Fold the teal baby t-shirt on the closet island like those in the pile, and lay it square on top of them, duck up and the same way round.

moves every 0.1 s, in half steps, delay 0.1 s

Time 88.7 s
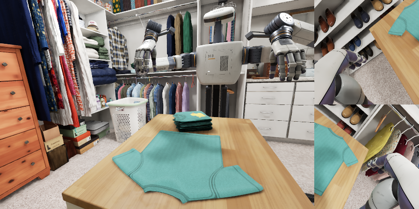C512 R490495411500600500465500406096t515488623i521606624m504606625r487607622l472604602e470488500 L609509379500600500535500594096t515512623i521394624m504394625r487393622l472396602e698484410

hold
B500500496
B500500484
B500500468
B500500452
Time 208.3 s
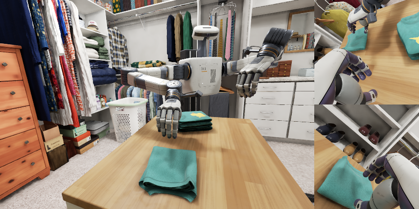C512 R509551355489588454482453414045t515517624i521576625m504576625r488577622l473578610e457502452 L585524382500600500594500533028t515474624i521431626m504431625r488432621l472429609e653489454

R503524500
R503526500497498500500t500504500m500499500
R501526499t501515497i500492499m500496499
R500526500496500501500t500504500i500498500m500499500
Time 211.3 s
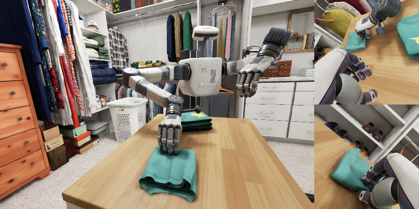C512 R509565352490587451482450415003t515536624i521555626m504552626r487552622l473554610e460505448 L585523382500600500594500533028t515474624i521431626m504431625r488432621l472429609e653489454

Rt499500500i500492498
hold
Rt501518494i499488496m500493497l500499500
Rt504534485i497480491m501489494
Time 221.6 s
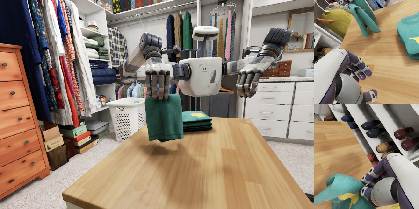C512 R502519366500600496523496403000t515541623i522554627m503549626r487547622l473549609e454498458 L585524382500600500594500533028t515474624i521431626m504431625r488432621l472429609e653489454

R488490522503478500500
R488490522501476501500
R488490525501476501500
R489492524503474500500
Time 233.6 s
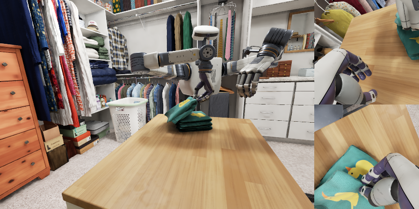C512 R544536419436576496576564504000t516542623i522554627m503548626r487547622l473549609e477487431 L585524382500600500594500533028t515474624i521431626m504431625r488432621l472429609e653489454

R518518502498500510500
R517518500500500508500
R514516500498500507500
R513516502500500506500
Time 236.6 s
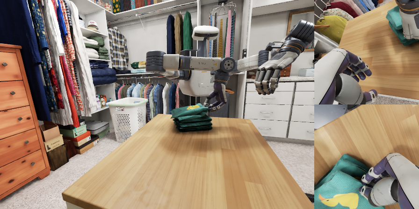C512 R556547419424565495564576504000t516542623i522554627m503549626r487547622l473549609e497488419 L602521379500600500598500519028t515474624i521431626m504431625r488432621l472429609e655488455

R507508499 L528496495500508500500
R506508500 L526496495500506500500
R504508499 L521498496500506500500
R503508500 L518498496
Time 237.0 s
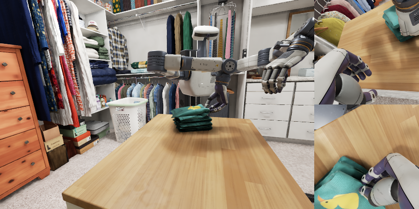C512 R558548419424564495564576504000t516542623i522554627m503549626r487547622l473549609e499488418 L607520378500600500599500515028t515474624i521431626m504431625r488432621l472429609e654488454

R503504500 L511498497
hold
hold
hold
R503500500t504535480i497475488m501490494r500503501l499503501
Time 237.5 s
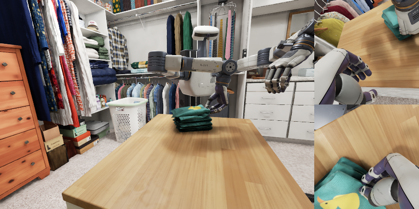C512 R558549419424564495564576504000t516542623i522554627m503548626r487547622l473549609e499488418 L609520378500600500599500513028t515474624i521431626m504431625r488432621l472429609e653488454

R504498499t501511494i499496497m500508499r499513502l496513503
R506498500t499480501i500522500m500525501r499531502l498531502
R504496502t499467502i499528499m501531501r500533500l501533499
R504496502t499461501i499527498m502525499r501520499
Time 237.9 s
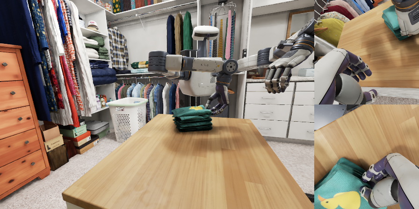C512 R559549419424565495564576504012t516536623i522564627m502563626r486567624l469569612e500488418 L609520378500600500599500514028t515474624i521431626m504431625r488432621l472429609e653488454

R504496499t500479500m502516498r501510498l502511498
R504496499t500494499i500505499m501507499r501505499l501504499
R506496500r500504499
R513490502500500497500
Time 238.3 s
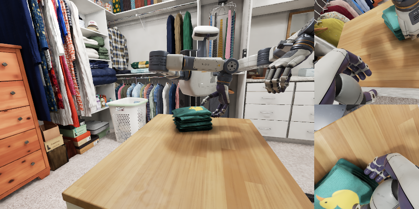C512 R560548419424565495564576504062t515508624i521585625m504584625r488584622l472587609e500488417 L609520378500600500599500514028t515474624i521431626m504431625r488432621l472429609e653488454

R518484502500500494500t500501500i500499500
R521478502500500492500
R518476502500500489500
R511474500500502483500
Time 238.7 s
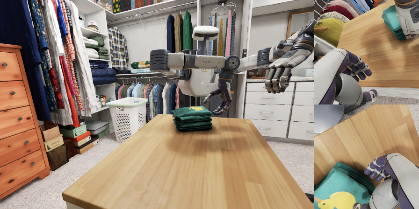C512 R563545419426568495567574504060t515509624i521584625m504585625r487585622l473587609e502487417 L609520378500600500599500514028t515474624i521431626m504431625r488432621l472429609e653488454

R501472499501506480500
R496472498501508480500
R494472500501508480500
R496474501501508477500
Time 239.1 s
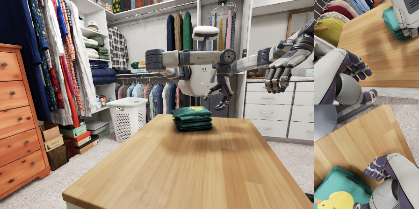C512 R564540419436576498576564502060t515509624i521584625m504585625r487585622l473587609e497486419 L609520378500600500599500514028t515474624i521431626m504431625r488432621l472429609e653488454

R494474500501508477500
R493476501499508476500
R492478500499508476500
R490480501499510476500
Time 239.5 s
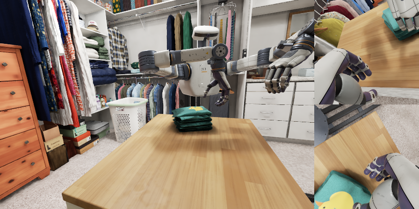C512 R563535419450587501587550497060t515509624i521584625m504585625r487585622l473587609e486487425 L609520378500600500599500514028t515474624i521431626m504431625r488432621l472429609e653488454

R490480501498512477500e452504531
R487482501496512479500e452502534
R484482501498514480500
R480484499498514480500
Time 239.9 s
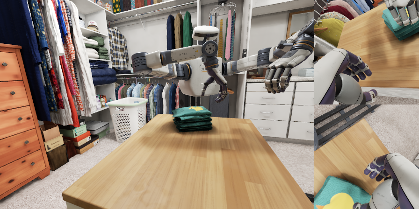C512 R562532420462592503592538490060t515509624i521584625m504585625r487585622l473587609e479488429 L609520378500600500599500514028t515474624i521431626m504431625r488432621l472429609e653488454

R479486501498512480500
R479488501496512482500
R479490501498512483500
R479492501499510484500
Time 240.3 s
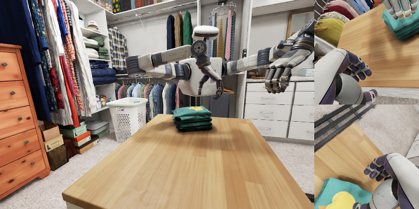C512 R558529420475597504595526481060t515509624i521584625m504585625r487585622l473587609e470490437 L609520378500600500599500514028t515474624i521431626m504431625r488432621l472429609e653488454

R480492499499510484500
R480494499499508487500
R483496500497508489500
hold
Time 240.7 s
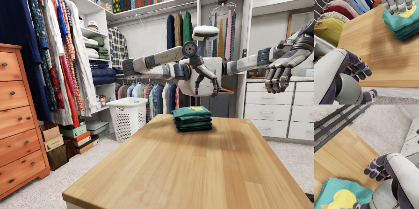C512 R555528420485599504595515474060t515509624i521584625m504585625r487585622l473587609e462494446 L609520378500600500599500514028t515474624i521431626m504431625r488432621l472429609e653488454

hold
hold
R490502498500496497500
R479504498499494496500
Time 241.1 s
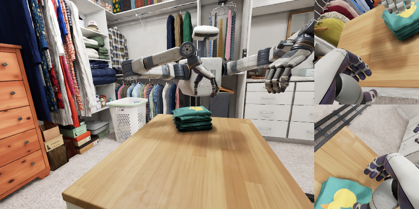C512 R554528420487599504595514474060t515509624i521584625m504585625r487585622l473587609e461494447 L609520378500600500599500514028t515474624i521431626m504431625r488432621l472429609e653488454

R468506498500494494500
R466508499500492494500
R465512498499490493500
R463514496497488491500
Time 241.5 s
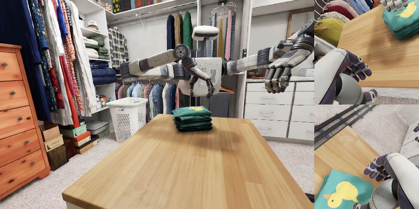C512 R548529419490599503597510478060t515509624i521584625m504585625r487585622l473587609e457496452 L609520378500600500599500514028t515474624i521431626m504431625r488432621l472429609e653488454

R461516496499488490500
R462518497499488490500
R465522498499488490500
R470524498499488490500
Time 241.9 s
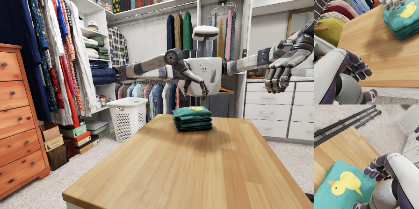C512 R541532419497600501599503486060t515509624i521584625m504585625r487585622l473587609e452499461 L609520378500600500599500514028t515474624i521431626m504431625r488432621l472429609e653488454

R475526496499488490500
R479526498499488490500
R484526498499488490500
R490526501500488492500
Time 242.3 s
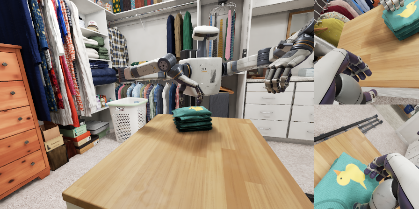C512 R537537418504600500600496495060t515509624i521584625m504585625r487585622l473587609e450501468 L609520378500600500599500514028t515474624i521431626m504431625r488432621l472429609e653488454

R494526500499492496500
R499528499
R500530500
R500528500
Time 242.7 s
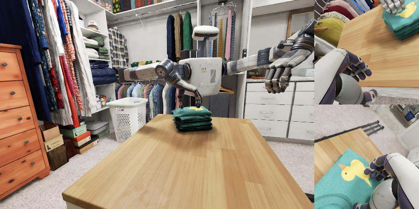C512 R536543418506600500600494499060t515509624i521584625m504585625r487585622l473587609e449501470 L609520378500600500599500514028t515474624i521431626m504431625r488432621l472429609e653488454

R500526500
R500520500
R500512497501498499500
R500506497500496500500
